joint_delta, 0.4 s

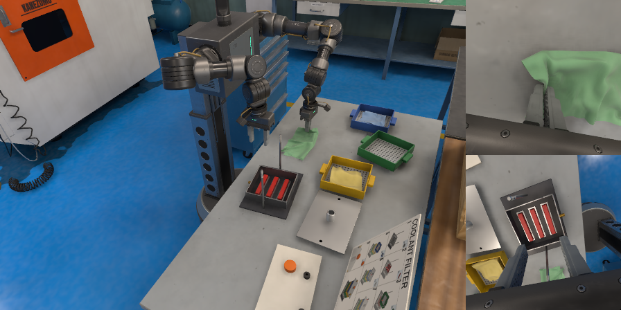R joints 137 58 -131 124 -78 19 -121, 413 -408 292, 0 0 -100, -100 -1 0, 49. L joints 89 9 -123 104 -53 -8 -2, 438 73 30, 0 -9 -100, -6 -99 9, 4. Torso joints 797. Base. Camera 874 -1262 1041, -43 63 -64, 86 50 -9

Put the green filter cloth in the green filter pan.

L535466514507448533548502 B500500500
